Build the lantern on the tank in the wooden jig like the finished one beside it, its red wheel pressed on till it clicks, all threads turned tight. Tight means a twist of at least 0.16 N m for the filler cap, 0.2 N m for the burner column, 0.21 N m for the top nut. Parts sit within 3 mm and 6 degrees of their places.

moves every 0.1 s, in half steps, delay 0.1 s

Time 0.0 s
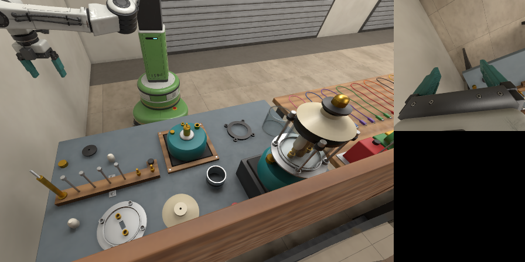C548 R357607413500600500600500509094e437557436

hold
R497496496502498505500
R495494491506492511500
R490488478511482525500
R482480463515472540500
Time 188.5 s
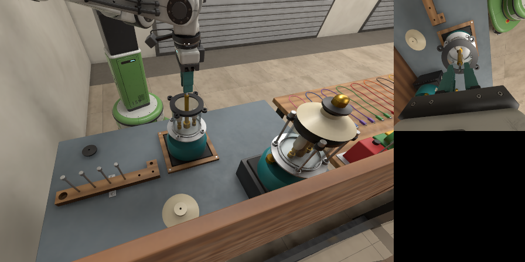C548 R496581369500600500477500597024e413517369

R471472478e472522503
R453506463e456528508
R433538449e440536516
R419556438e431546521
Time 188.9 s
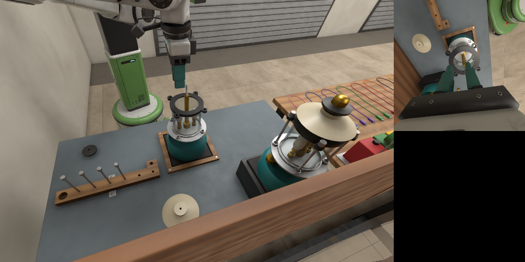C548 R487581362500600500477500597029e405523371

R412564433e432550523
R412564433e437550526
R411564435
R412564433
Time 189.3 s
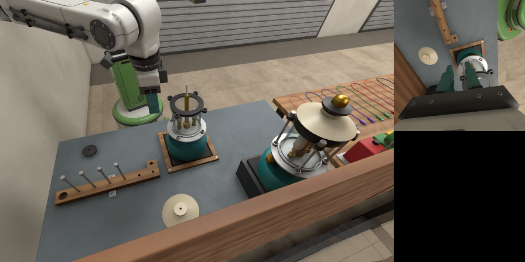C548 R469595348500600501477500597029e391534376

R412564433
R414566434
R415566436
R423566442
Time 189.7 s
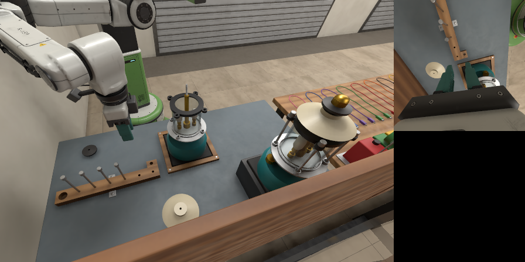C548 R450608334501600501477500597029e383543381

R444566459
R468562474
R486548487
R495532496
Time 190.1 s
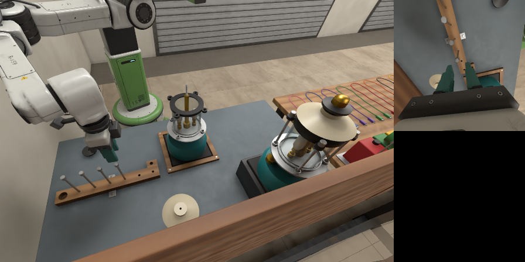C548 R442621327500600501477500597029e381550382

R500514500
hold
hold
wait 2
R499506497502500501500
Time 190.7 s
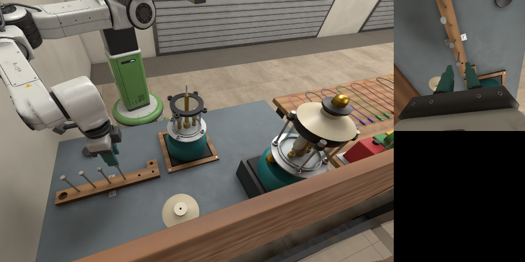C548 R442623327500600500477500597029e381551382

R500516496504500500495
R500528496
R499534497
R500530500
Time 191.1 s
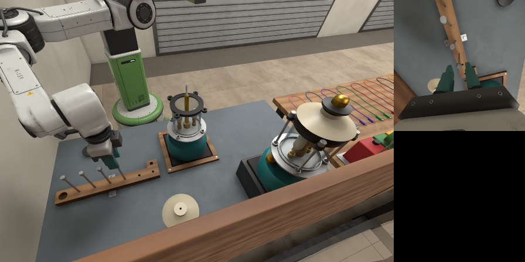C548 R442628326500600502477498597024e382554380

R502520501
R500508500
hold
hold
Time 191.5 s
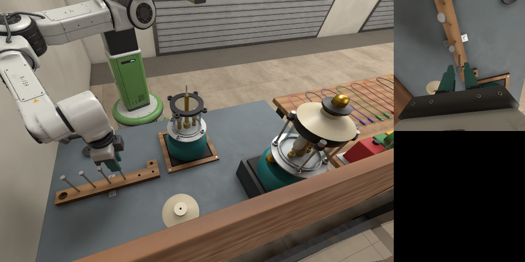C548 R442631326500600502477498597024e382556380

R500500500502500501495
hold
hold
hold
hold
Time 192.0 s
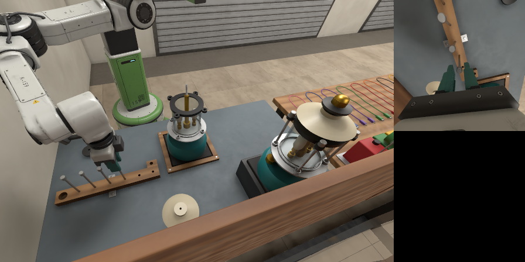C548 R442631326500600503477497597024e383556380

R500498500498500499495
hold
R500500500500500500496
R500500500
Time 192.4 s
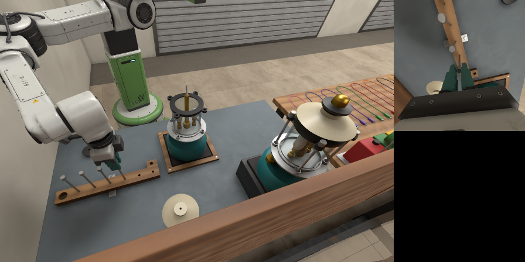C548 R442631326500600502477498597014e382556380

R500500500500500500497
hold
R499500502500500500497
R500500500500500500497
R500500500500500500497
hold
R500500500500500500497
hold
R500498500
R500486500
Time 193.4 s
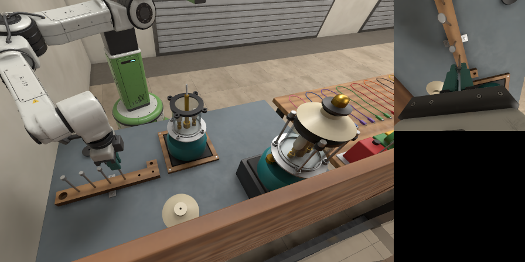C548 R442631326500600503477498597012e383556380

R500468500
R502440501
R504418502
R514396504500498500500e504450500
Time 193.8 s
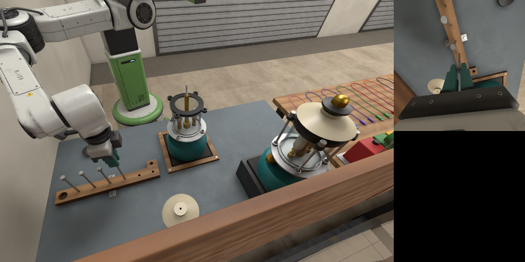C548 R442625326500600502477498597012e382552380

R524384509500496500500
R540382519500494500500
R554388527500494500500
R568400534500494500500
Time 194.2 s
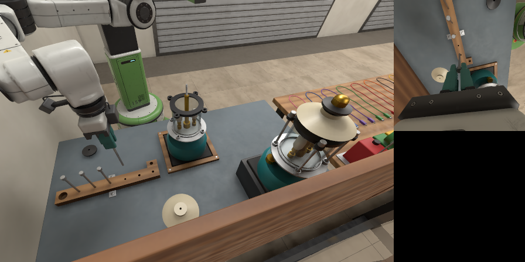C548 R447602328500600502474498597012e384540380

R578410541500492500500
R589422546500490500500
R596432549500490500500
R599438553500490500500
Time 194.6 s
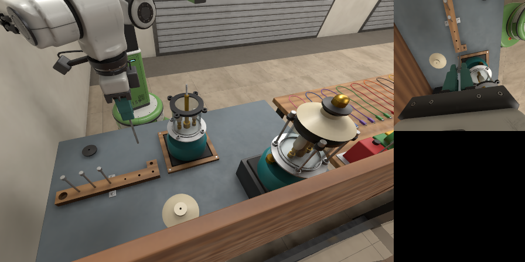C548 R465581337500600502468498595012e395526376

R599438553498488499500
R599438553498488499500e572464474
R599438553500490500500
R598438550500490500500
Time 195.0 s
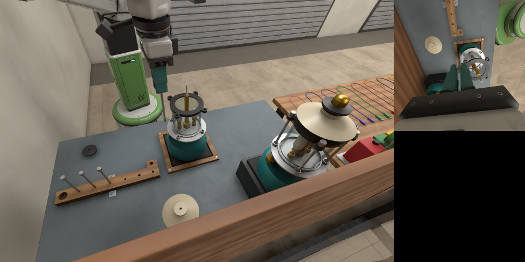C548 R486568349500600501460499592012e410517371

R594442548500490500500e585474478
R585460544500490500500e579498473
R573484538500492500500e568506477
R551516528498494499500e548510483
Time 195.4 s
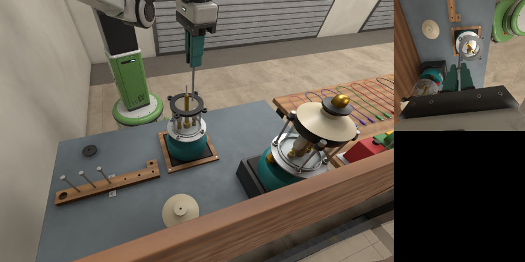C548 R503558357499600501455499589012e423514367

R532540517
R516542508
R505530503
R499516502
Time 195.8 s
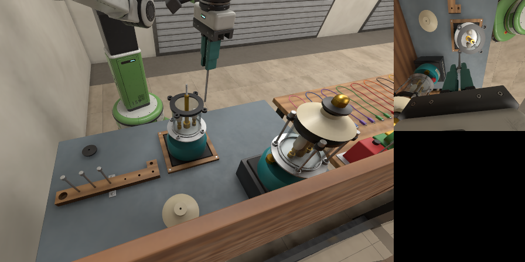C548 R511565362499600500452500588012e430517364

hold
hold
R500498500
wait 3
R500510500
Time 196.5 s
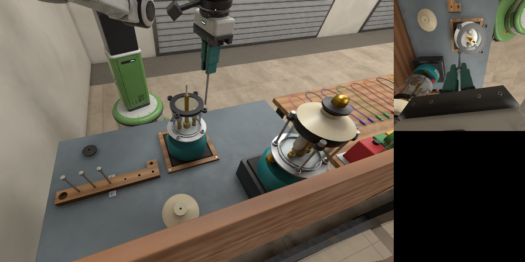C548 R511566362500600500452500588012e429518364

R499522502
R499526502
R498526499
R500528500
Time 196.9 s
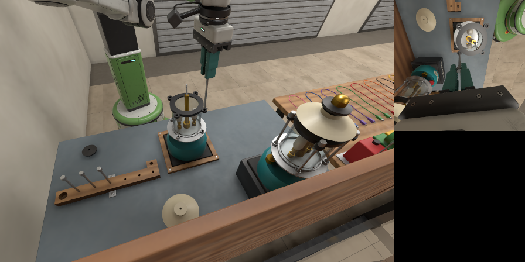C548 R511571362499600500452500588012e429520363

R500536500
R500550500500498500500
R500566500
R499574502
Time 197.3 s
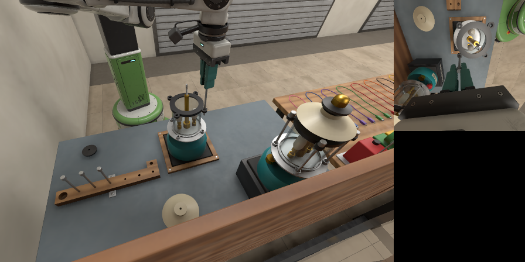C548 R511581362499600500452500588012e429525361

R499574502
R500562500
R500548500e502530492
R500532500e501524494
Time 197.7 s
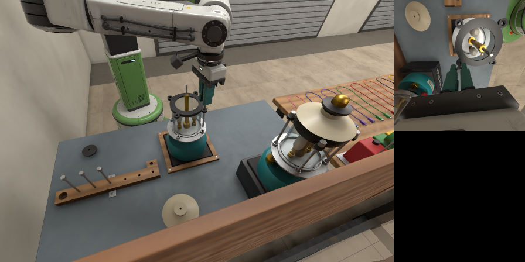C548 R511595362499600500452500588012e429532359

R500524500
R500520500
R500518500
R500510500
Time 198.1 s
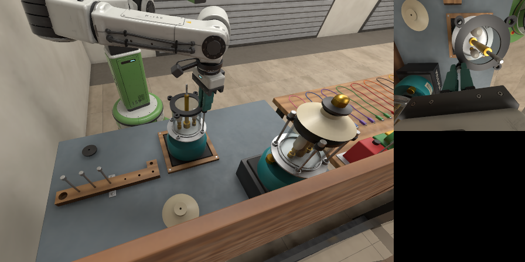C548 R511600362499600500452500588012e429535358

hold
hold
R499502502500500500511
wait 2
R500500500
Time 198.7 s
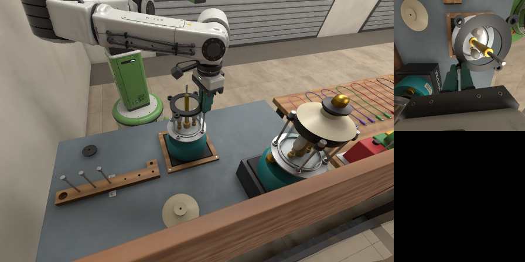C548 R511600362499600500452500588020e429535358

hold
hold
hold
hold
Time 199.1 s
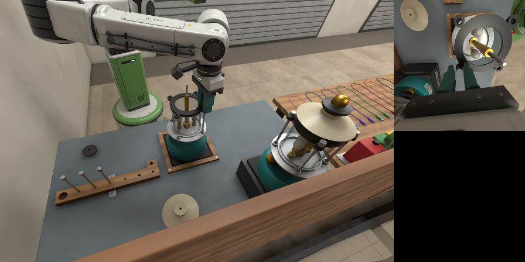C548 R511600362499600500452500588023e429535358

R500486500
R498472499500500500506
R489458495
R475454488
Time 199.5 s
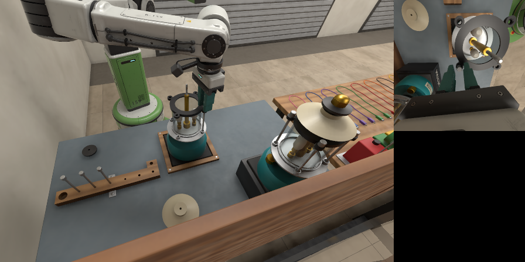C548 R511596362499600500452500588023e428532359

R449474476
R427502466
R408522457
R397530452
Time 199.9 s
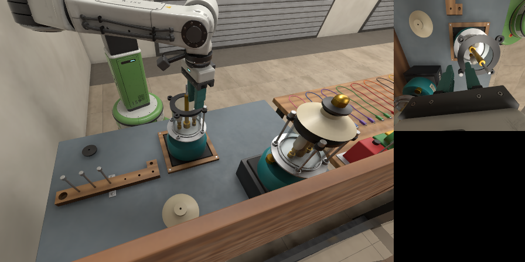C548 R499593356500600500452500588029e414532363

R391534449e409534535
R393532450
R394532448
R392532448
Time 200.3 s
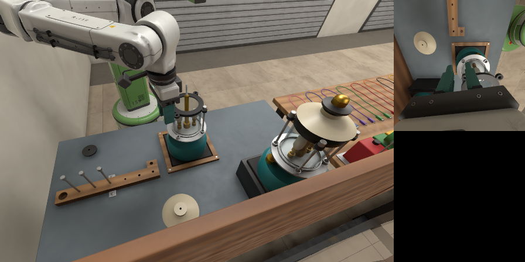C548 R477600345500600500452500588029e396539371

R391534449
R393532450
R393532450
R393532450
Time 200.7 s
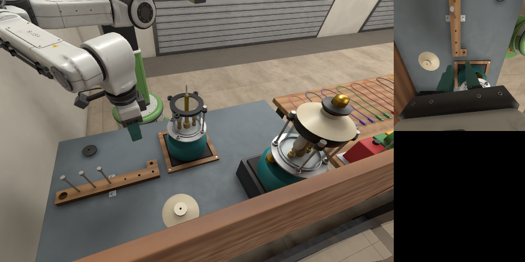C548 R454607335500600500452500588029e384543380

R397536452
R408540455500500500500
R434546467
R460552481
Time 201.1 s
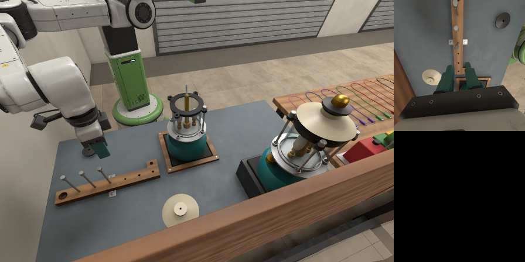C548 R434615325500600500452500588029e378549385

R482542492
R495528497
R498512499
R500504500
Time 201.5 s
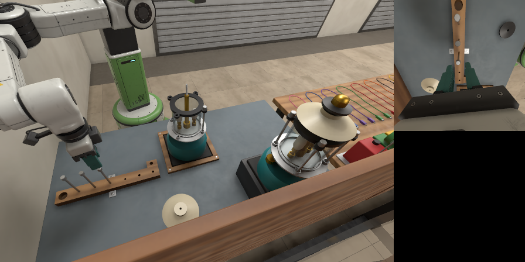C548 R430623323500600500452500587029e377553385

hold
hold
hold
R501506498503500499500
R500516496504500500495
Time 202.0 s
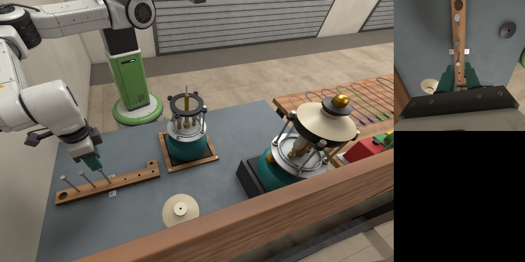C548 R430623323500600501452499588029e378553385

R500528496
R499534497503500499500
R501530498
R500520500500500500497
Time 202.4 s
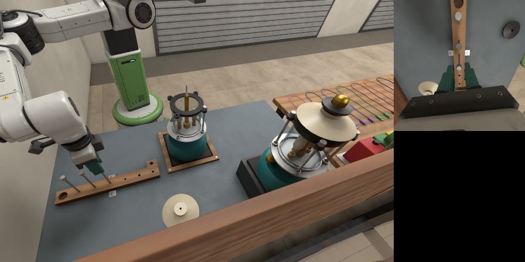C548 R430630322500600503452498588024e379557384

hold
R499502502
R500500500
R500500500500500500495
